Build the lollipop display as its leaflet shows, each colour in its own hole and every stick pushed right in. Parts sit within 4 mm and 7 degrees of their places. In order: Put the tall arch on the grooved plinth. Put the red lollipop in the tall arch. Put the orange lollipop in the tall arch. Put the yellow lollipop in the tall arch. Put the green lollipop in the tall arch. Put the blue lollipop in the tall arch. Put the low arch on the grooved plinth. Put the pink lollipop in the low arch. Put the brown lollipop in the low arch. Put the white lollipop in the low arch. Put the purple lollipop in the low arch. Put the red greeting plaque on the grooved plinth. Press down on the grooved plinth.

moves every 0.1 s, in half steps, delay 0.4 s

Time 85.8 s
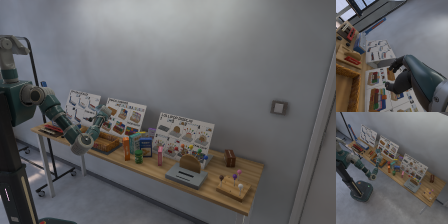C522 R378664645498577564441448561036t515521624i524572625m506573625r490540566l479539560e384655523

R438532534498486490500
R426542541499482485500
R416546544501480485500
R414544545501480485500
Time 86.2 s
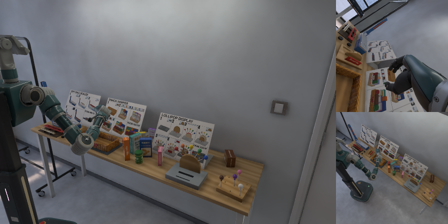C522 R373667649498578563436450559036t515521624i524572625m506573625r490540566l479539560e384656526

R414544545499482485500
R414544545499482485500
R414546545499480485500
R414546545499480485500
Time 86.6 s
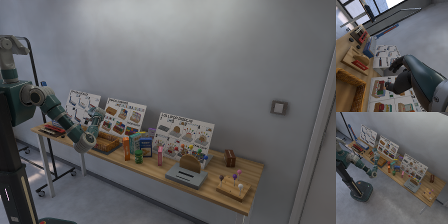C522 R358676657497578562425457550036t515521624i524572625m506573625r490540566l479539560e383661537

R416546544499480485500e459524567
R422546542501482485500
R436542535500484487500
R456540525501488491500
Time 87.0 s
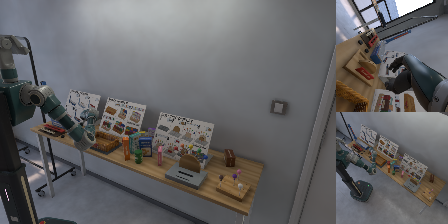C522 R340687668497579561414467539036t515521624i524572625m506573625r490540566l479539560e377666552

R474538516500494496500
R486532509
R495518504
hold
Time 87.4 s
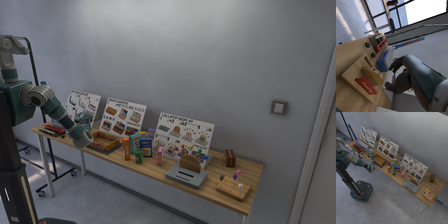C522 R326697676497580560407475528036t515521624i524572625m506573625r490540566l479539560e370669564

hold
hold
R497500499
R497502499t500502500i500497500m500498500
